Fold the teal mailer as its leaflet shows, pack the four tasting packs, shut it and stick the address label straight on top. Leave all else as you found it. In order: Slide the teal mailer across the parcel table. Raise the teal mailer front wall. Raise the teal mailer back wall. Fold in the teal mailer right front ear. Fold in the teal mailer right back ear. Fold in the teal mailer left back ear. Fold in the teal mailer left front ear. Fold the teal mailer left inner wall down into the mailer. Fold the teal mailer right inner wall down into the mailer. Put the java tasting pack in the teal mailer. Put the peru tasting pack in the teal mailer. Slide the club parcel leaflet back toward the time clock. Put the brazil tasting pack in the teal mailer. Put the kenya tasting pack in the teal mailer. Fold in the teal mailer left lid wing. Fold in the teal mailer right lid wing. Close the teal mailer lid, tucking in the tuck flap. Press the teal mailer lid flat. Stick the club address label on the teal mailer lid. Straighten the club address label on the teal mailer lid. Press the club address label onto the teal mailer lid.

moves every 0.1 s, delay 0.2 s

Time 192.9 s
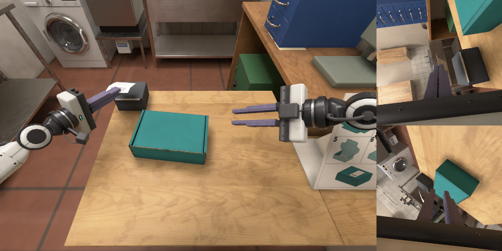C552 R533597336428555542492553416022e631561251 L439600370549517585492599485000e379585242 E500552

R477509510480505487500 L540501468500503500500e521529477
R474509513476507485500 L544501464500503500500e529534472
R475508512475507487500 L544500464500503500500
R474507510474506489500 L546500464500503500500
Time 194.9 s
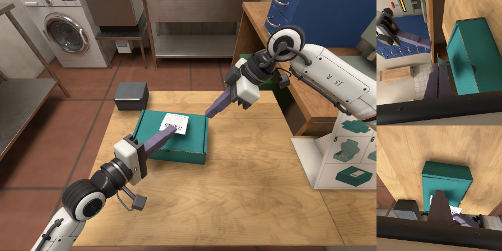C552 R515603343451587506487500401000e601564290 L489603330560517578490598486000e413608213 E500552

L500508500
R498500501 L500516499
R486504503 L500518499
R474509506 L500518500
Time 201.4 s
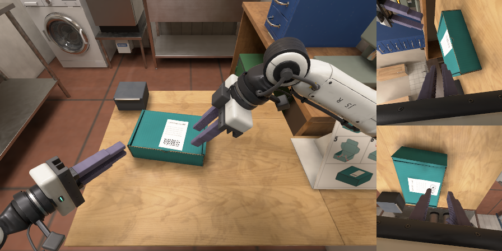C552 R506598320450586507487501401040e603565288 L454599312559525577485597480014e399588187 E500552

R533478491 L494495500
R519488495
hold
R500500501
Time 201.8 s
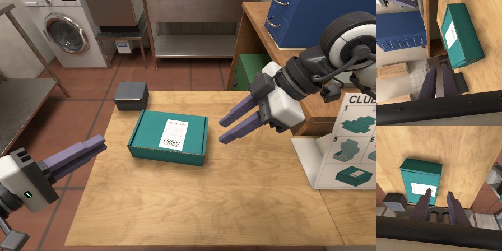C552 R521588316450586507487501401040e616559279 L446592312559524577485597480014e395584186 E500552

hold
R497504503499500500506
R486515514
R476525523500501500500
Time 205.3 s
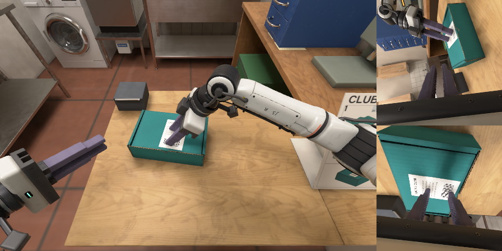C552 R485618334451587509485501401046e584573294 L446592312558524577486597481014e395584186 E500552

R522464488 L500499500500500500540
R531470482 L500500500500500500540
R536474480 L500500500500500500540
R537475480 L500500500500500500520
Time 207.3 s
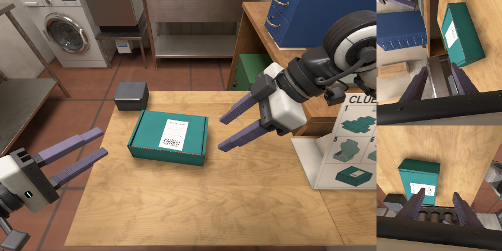C552 R520588314451587508485500401070e616558279 L446592312558524577486597481059e395584186 E500552

hold
hold
hold
hold
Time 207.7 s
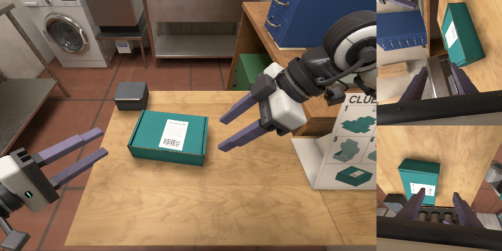C552 R520588314451587508485500401070e616558279 L446592312558524577486597481059e395584186 E500552

done
